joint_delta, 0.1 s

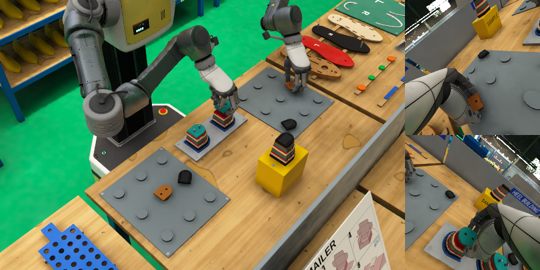R joints 67 46 -66 137 43 -102 96, 542 -71 892, 0 0 -100, 100 0 0, 38, tips 14 23 134, 26 77 135, 7 76 135, -11 46 60. L joints 71 76 -89 126 44 -45 64, 603 237 824, 0 0 -100, -92 39 0, 39, tips 14 -22 134, 26 -76 136, 7 -77 136, -11 -43 71. Torso joints 602. Base. Camera 1171 -839 1837, -46 49 -74, 73 68 0

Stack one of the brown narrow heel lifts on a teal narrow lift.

R498500498499497501500485t501522495i499489497m500491497r500499501 L500500500500500500500484t500489498i499504499m500504498r500500498 B500500500
